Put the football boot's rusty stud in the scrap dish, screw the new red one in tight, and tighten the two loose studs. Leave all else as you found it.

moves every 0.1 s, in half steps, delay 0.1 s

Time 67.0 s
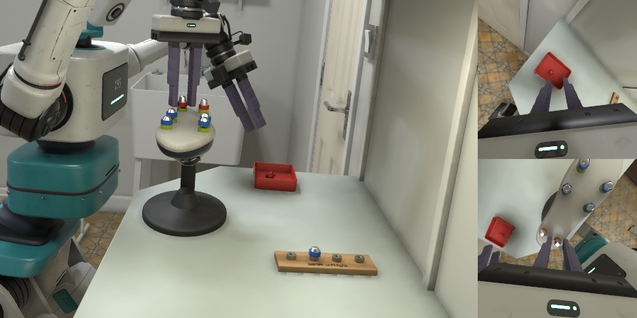C516 R477560546500600500411500454028e447492477 L517580595549586487562455436030e468533676

R500500500500454500500
R501500498500416500500
R501500498500398500500
R500500500500396500500
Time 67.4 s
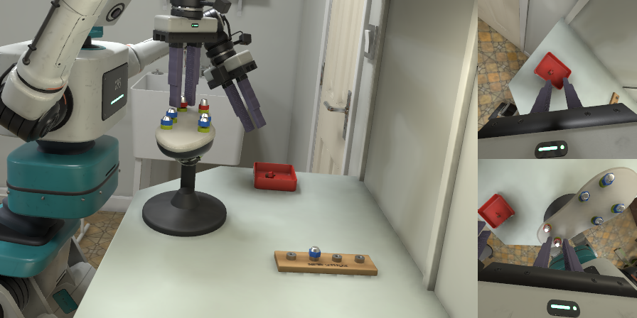C516 R477560546500600500439500420028e451495475 L517580595549586487562455436030e468533676

R500500500500396500500e536528495
R500500500500396500500
R500502500500396500500
R500502500500396500500
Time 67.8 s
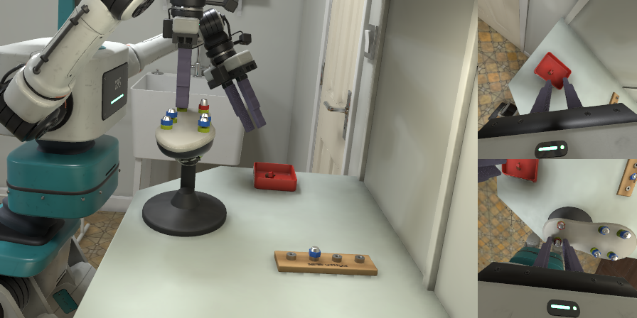C516 R477560546500600500525500403028e462504473 L517580595549586487562455436030e468533677

R500500500500396500500e531530501
R500500500500396500500
R500500500500396500500
R500502500499396502500e524526505
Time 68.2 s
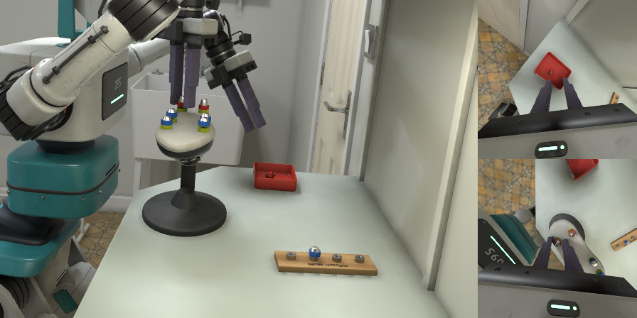C516 R477560546500600500582500443028e467509473 L517580595549586487562455436030e468533677

R500500500499396502500e512512505
R499500502500396500500e503504503
R499500502500396500500e500500500
R500500500500396500500e500500500
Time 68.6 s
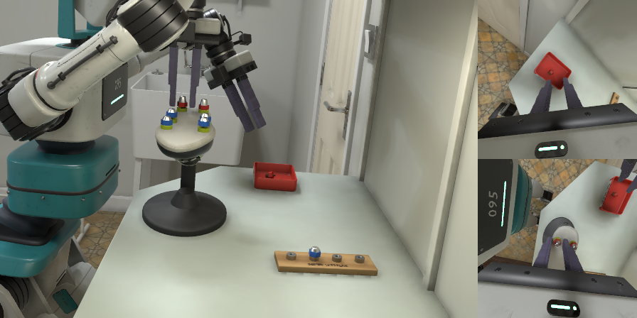C516 R477560546500600500596500529028e470513474 L517580595549586487562455436030e468533677

R500500500500396500500e500500500
R500500500500396500500e500500500
R500500500500396500500e500500500
R500500500500396500500e502502501
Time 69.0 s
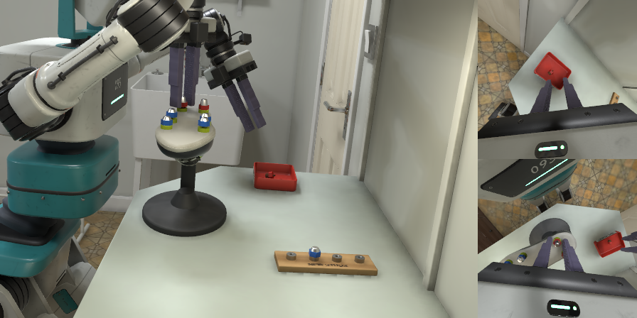C516 R477560546500600500546500589028e470513474 L517580595549586487562455436030e468533677

R500500500500394500500e502502501
R500500500500394500500e500500500
R500500500500396500500e497494500
R500500500499396502500e502500501
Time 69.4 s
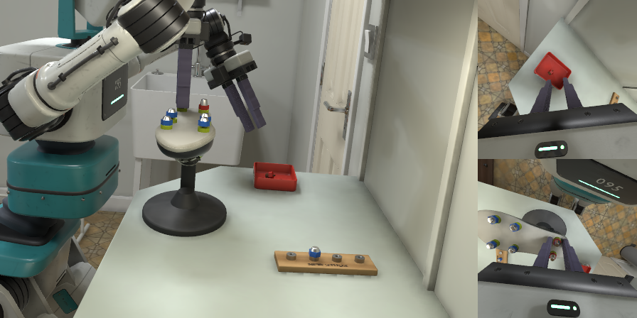C516 R477560546500600500476500597028e471514474 L517580595549586487562455436030e468533676

R500500500500396500500e503504503
R500502500500404500500
R500500500500440500500e510512504
hold
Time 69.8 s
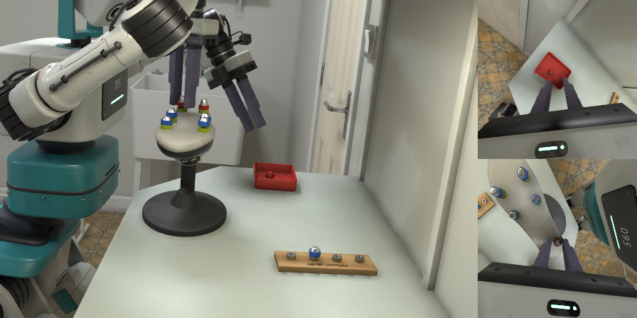C516 R477560546500600500416500554028e472516474 L518580595549586487562455436030e468533676

hold
R500500500500500500483
hold
hold
hold
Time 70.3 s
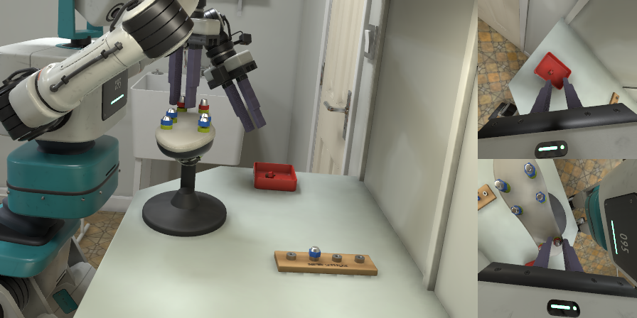C516 R477560546500600500415500553028e472515474 L517580595549586487562455436030e468533676

hold
hold
R500500500500508500493
R500500500500546500500
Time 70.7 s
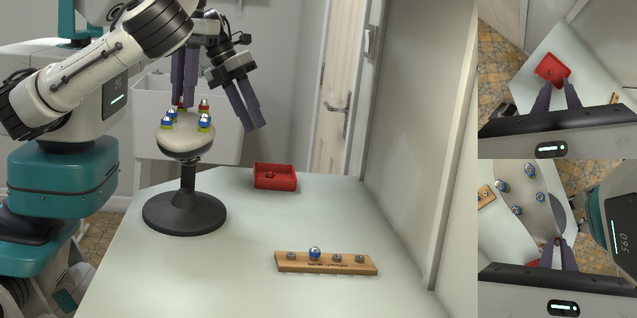C516 R477560546500600500416500554017e472515474 L517580595549586487562455436030e468533676

R500500500498584499504e476472495
R500500500498600499500
R500500500500604500500e468466494
R499500502500604500500
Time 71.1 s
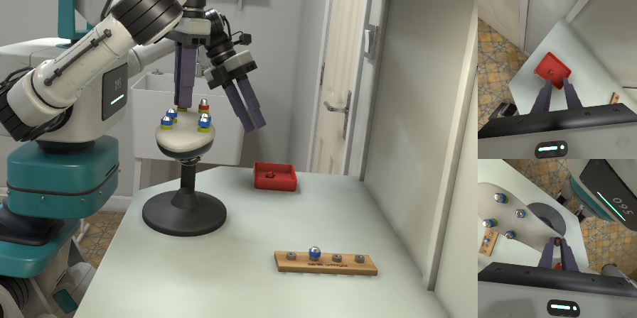C516 R477560546500600500474500596017e466509473 L518580595549586487562455436030e468533676

R499500502500604500500e466466500
R499500502500604500500
R499500502500604500500e463466503
R499500502500604500500
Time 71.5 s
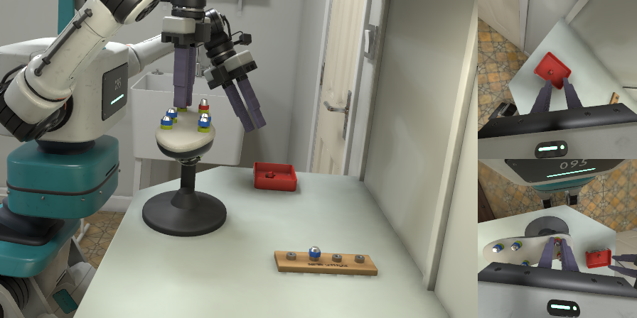C516 R477560546500600500542500591017e461503473 L517580595549586487562455436030e468533676

R499500502500604500500e461468509
R499500502500604500500
R500500503500604500500e459468514
R500500503500604500500
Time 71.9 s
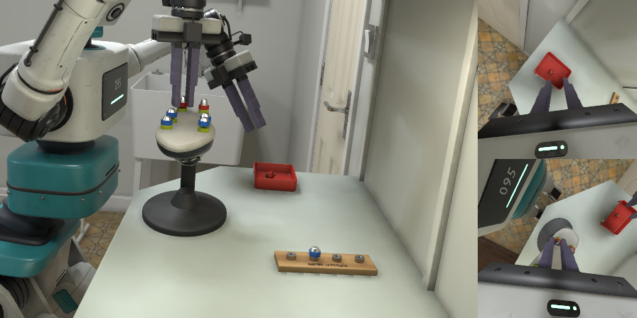C516 R477560546500600500595500532017e452496475 L517580595549586487562455436030e468533677

R500500503498604499500e478484510
R500500503500604500500e495496503
R500500503500604500500e499498502
R500500503500604500500e503502500
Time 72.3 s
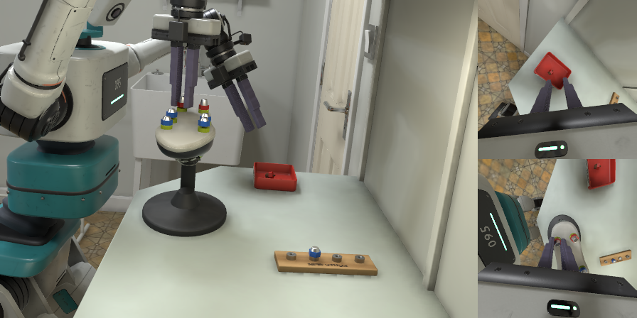C516 R476560546500600500584500445017e447492477 L517580595549586487562455436030e468533677

R500500503500604500500e502500501
R502500501500604500500e502500501
R502500501500604500500e502500501
R502500501500604500500e502502501
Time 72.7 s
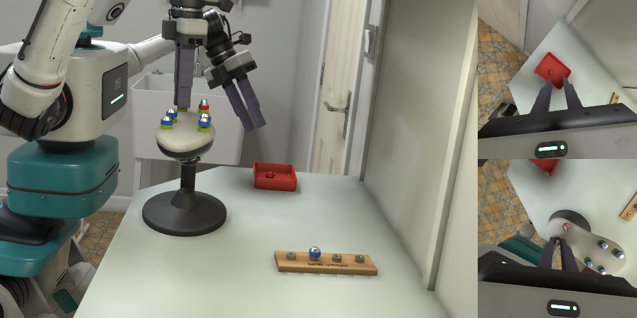C516 R476560546500600500519500402017e446492477 L517580595549586487562455436030e468533677

R502500501500604500500e506502500
R502500501500604500500e503502500
R502500501500604500500e503502500
R502500501500604500500e499500502
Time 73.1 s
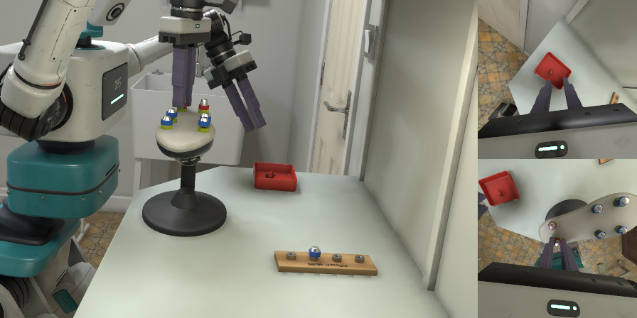C516 R476560546500600500451500413017e447492477 L517580595549586487562455436030e468533677

R502500501500598500500e499498502
R503500500500560500500
R501500498500520500500
hold
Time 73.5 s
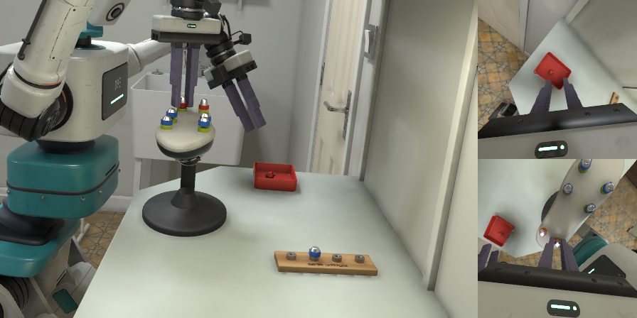C516 R476560546500600500411500454017e446492477 L517580595549586487562455436030e468533677

hold
R500500500500500500511
hold
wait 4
R500500500500492500500
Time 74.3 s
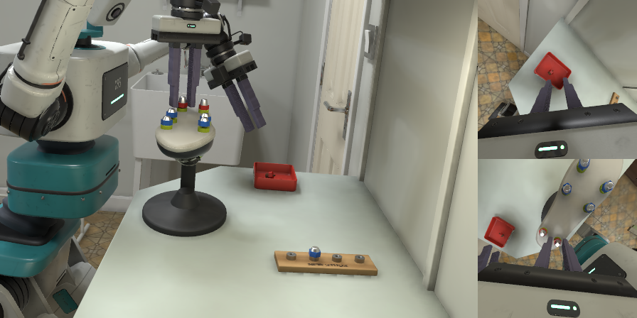C516 R477560546500600500411500454028e446492477 L517580595549586487562455436030e468533677

R500500500500454500500
R500500500500416500500
R501500498500400500500
R500500500500396500500
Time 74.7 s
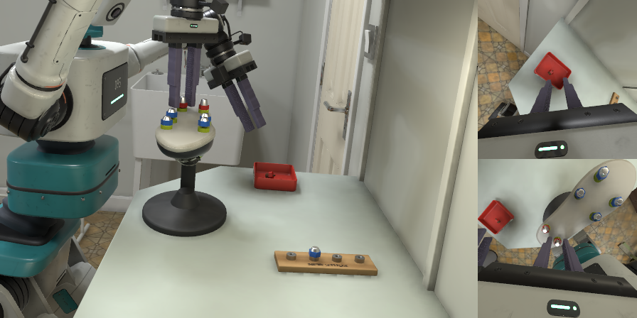C516 R477560546500600500439500421028e453496475 L517580595549586487562455436030e468533677

R500500500500396500500
R500500500500396500500
R500502500500396500500e532530496
R500502500500396500500
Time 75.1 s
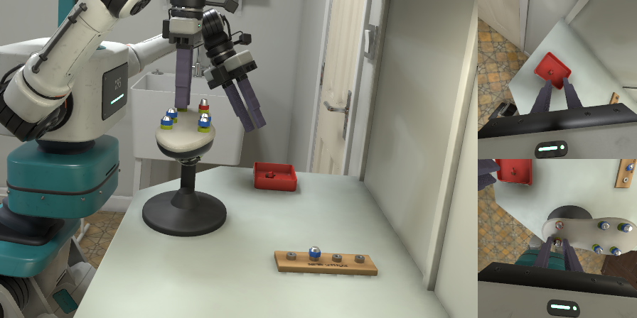C516 R477560546500600500505500400028e460502473 L517580595549586487562455436030e468533677

R500500500500396500500
R500500500500396500500
R500500500500396500500e529530504
R500500500499396502500
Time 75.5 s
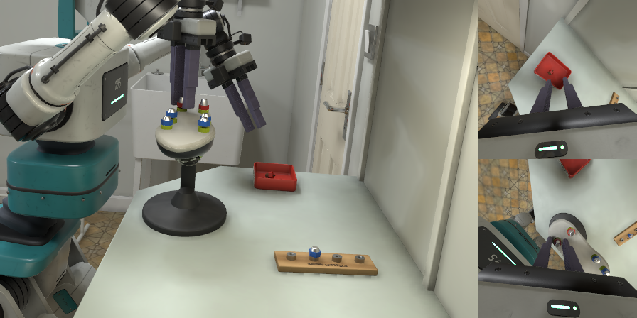C516 R477560546500600500582500443028e468511473 L518580595549586487562455436030e468533676

R500500500499396502500e515514505
R502502501500396500500e504506501
R499500502500396500500e503502500
R499500502500396500500e498498499
